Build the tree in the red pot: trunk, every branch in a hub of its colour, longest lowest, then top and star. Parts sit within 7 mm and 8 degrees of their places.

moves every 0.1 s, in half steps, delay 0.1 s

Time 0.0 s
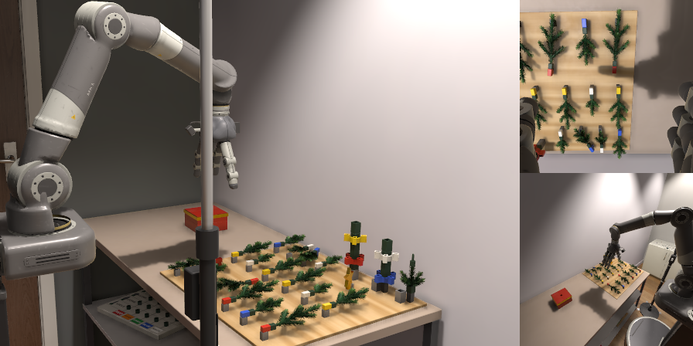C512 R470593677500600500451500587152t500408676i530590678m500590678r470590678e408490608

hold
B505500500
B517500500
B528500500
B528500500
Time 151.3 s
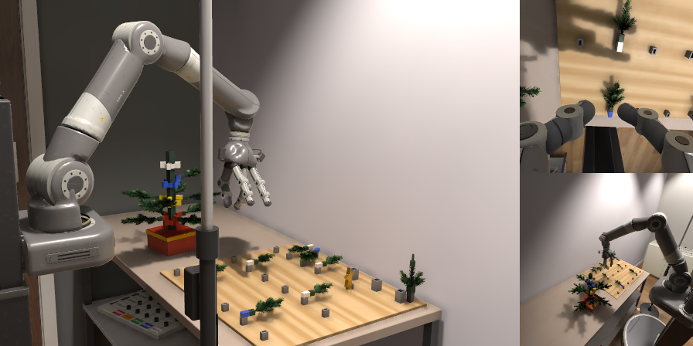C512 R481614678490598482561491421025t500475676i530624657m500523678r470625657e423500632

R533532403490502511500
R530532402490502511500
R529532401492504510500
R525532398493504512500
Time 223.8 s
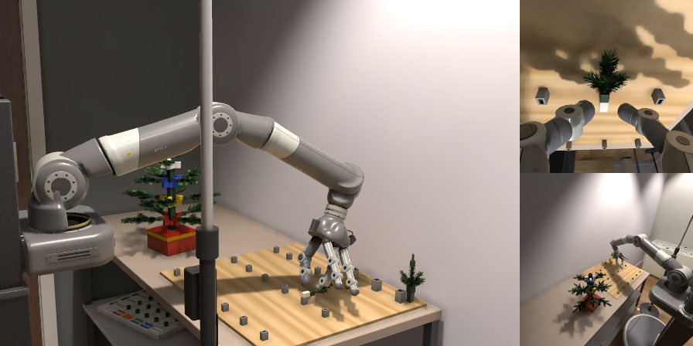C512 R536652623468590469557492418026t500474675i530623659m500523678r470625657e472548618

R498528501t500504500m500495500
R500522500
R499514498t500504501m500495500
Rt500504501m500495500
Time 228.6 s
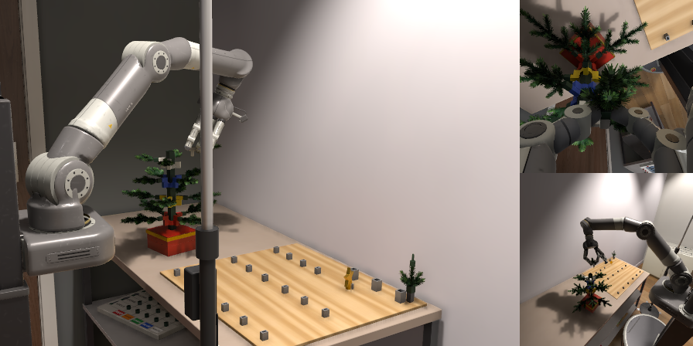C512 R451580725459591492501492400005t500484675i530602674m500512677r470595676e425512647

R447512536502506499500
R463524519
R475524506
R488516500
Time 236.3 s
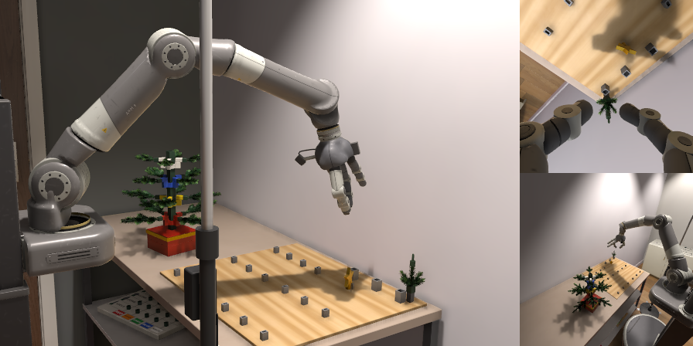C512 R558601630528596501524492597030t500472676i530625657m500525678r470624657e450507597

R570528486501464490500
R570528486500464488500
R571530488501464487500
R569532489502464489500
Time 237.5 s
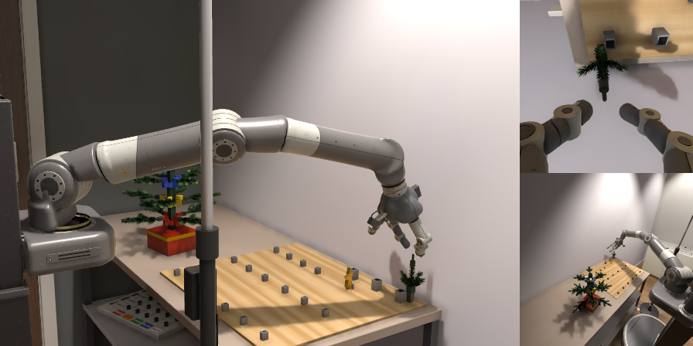C512 R599628623535589528452492588030t500472676i530625657m500525678r470624657e478552586

hold
hold
hold
hold
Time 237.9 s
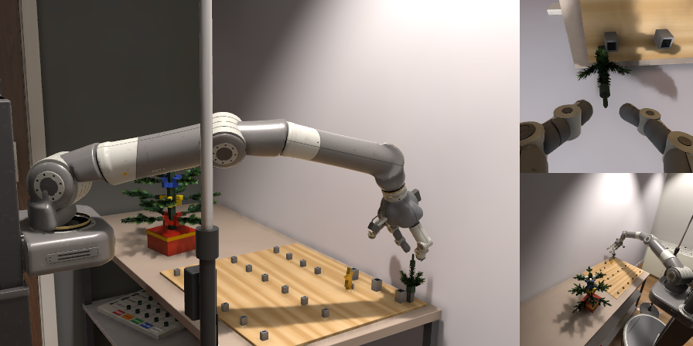C512 R599629623536589528452492587030t500472676i530625657m500525678r470624657e478553586

R500518500
R500534500500498500500t500504500m500496500
R501538502m500495500
R501530502t500504500
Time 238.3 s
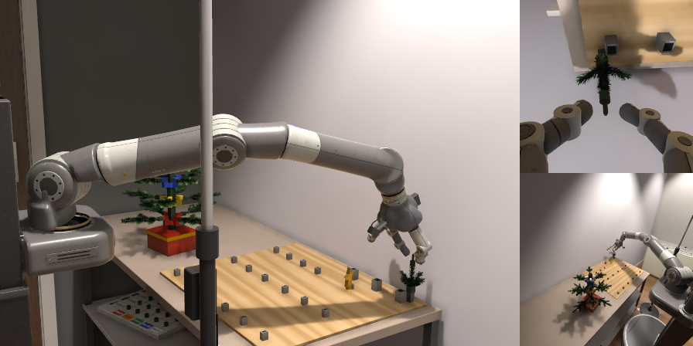C512 R599633623536589528451492587029t500472676i530625657m500525678r470624657e479555585

R498516501t500504500m500495500
R500504500t500504500m500495500
Rt500504500m500495500
Rt500504500m500495500
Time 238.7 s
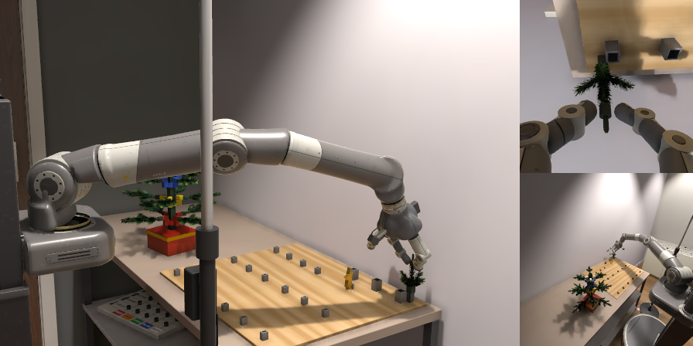C512 R600637624536589528451492587018t500477676i530625657m500519678r470624657e479557585

Rt500504500m500495500
Rt500504500m500495500
Rt500503499i500499501m500494498r500500501
R499498498t500510496i500494505m500483492r500497503
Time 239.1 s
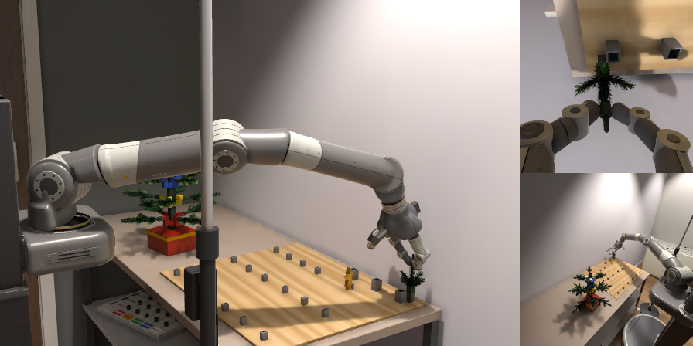C512 R600637624536589528451492587011t500481676i530625657m500515679r470624657e479557585

R499488498t500518492i500493506m500473485r500493506
R500476500t500520491i500492506m500471484r500493506
R500468500t500520491i500492506m500471485r500492506
R500466500i500492506r500492506
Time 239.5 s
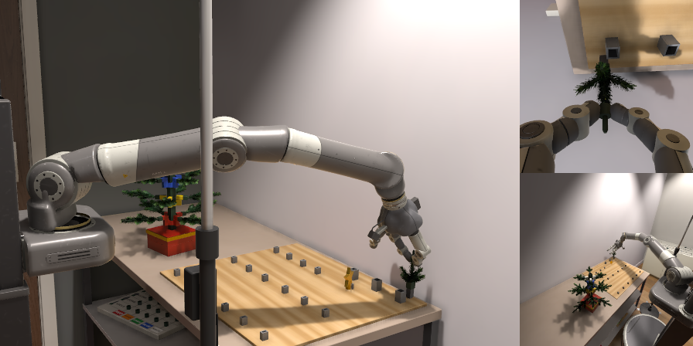C512 R599634623536589528451492587007t500482675i530617663m500513677r470618662e479556585

R500460500i500492505r500492506
R498456501i500492505r500492505
R500460500i500492505r500492505
R500472500i500492505r500492505
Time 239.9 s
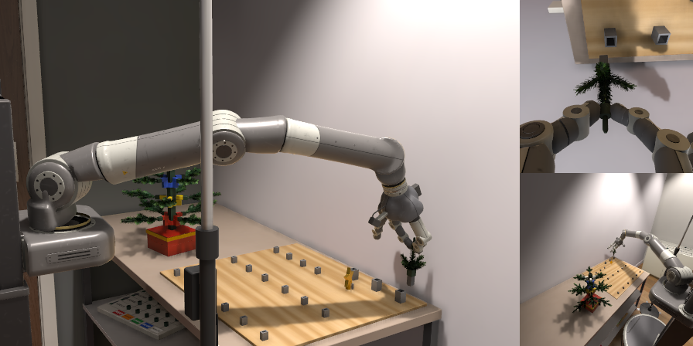C512 R599625624536589528451492587007t500482675i530607670m500513677r470608669e478552586

R500488500i500492505r500492505
Ri500493504r500492504
R500500500
hold
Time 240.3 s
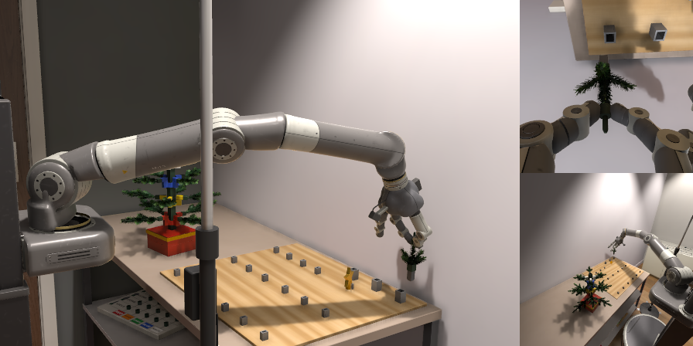C512 R599622623536589528451492587007t500482675i530598675m500513677r470599675e478551586

R497498502i500499500r500497501
R485492514
R471484528
R451474546499500498500i500498501
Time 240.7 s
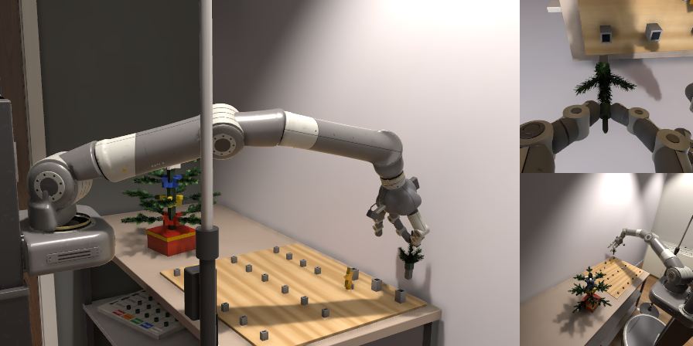C512 R597621626536589528451492587007t500482675i530597676m500513677r470595676e477549586

R435468561
R427464568
R426464569
R425464568e458434513
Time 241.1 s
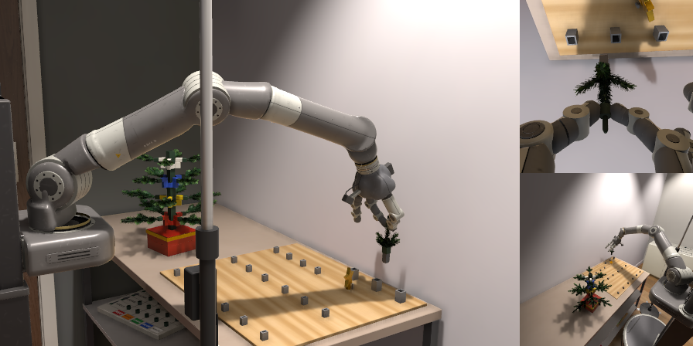C512 R583614639537589528451493587007t500482675i530595677m500513677r470595676e469530586

R425462568
R423462566498498501500
R423464566
R422464564
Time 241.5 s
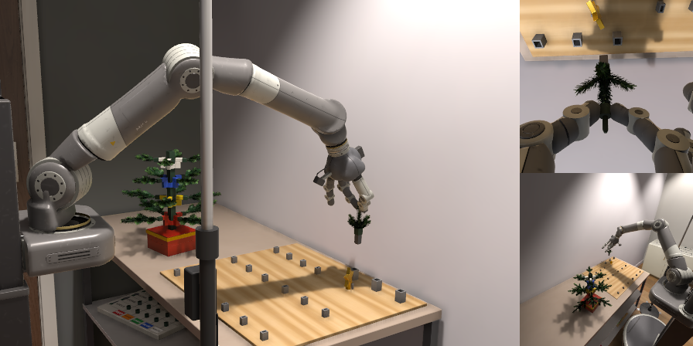C512 R566606654537589528451494587007t500482675i530595677m500513677r470595676e459515590

R422464564
R421464563
R421464563500498500500
R421462563
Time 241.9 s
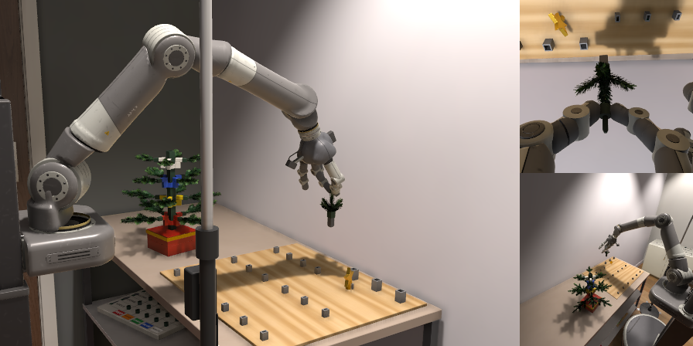C512 R548598668537589528450494587007t500482675i530595677m500513677r470595676e447504596

R420462561
R417464560499498503500
R416464559
R417464556
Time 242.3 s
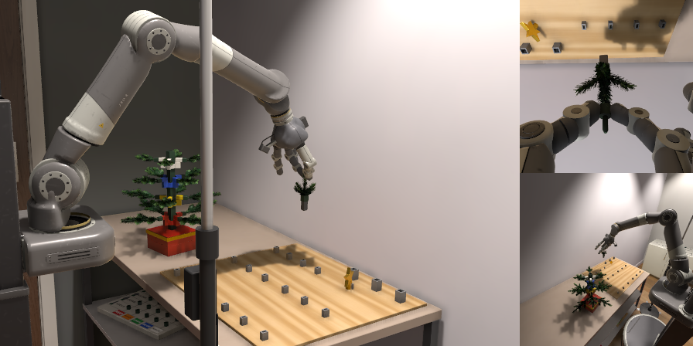C512 R530590682537589528450494586007t500482675i530595677m500513677r470595676e436497601

R417464556500498500500
R416462554
R415462552498498501500
R415464552
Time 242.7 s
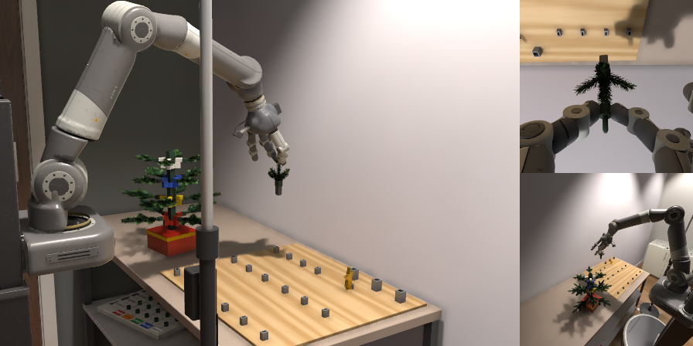C512 R511581694537589528449494586007t500482675i530595677m500513677r470595676e424491604

R415464552500498500500
R413464549500498500500
R411462546
R409464547498498501500
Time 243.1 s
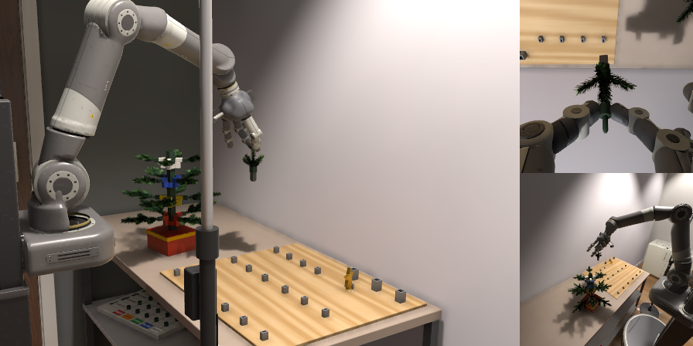C512 R491573705537589528448494585007t500482675i530595677m500513677r470595676e414487606

R411466546
R411464543500498500500
R409462540500496500500
R406462539
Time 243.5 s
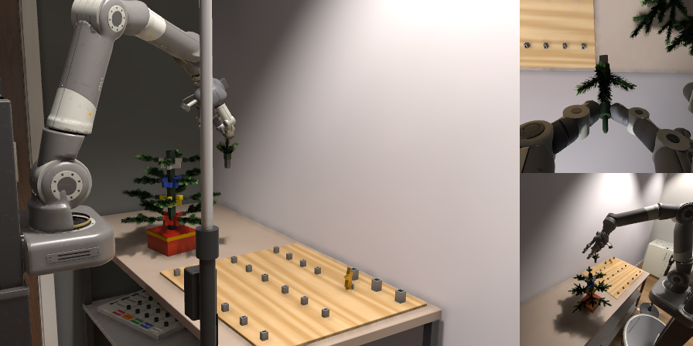C512 R471565715536589528446495584007t500482675i530595677m500513677r470595676e406486607

R408466538498498501500
R408466535498498501500
R407466533500496500500
R411470531
